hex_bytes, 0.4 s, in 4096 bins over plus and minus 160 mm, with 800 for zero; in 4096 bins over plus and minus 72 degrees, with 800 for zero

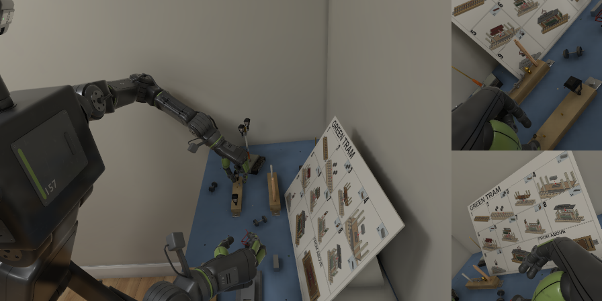R -40 504 483, 9 35 93, 100 0 -10, 30, tips 15 24 124, 24 69 125, 6 69 126, -10 40 66, -21 39 59. L -42 593 842, 5 100 -2, -92 5 38, 10, tips 15 -30 124, 15 -65 125, 6 -44 74, -10 -40 66, -21 -39 60. Base. Camera 635, -7 49 87, 99 14 0

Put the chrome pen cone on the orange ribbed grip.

8017FC7FD800800800AF380080080080080080080080080080080080080080080080880C8917FF7FA800FC48027C0801811840802800800800800800800800800800800800800
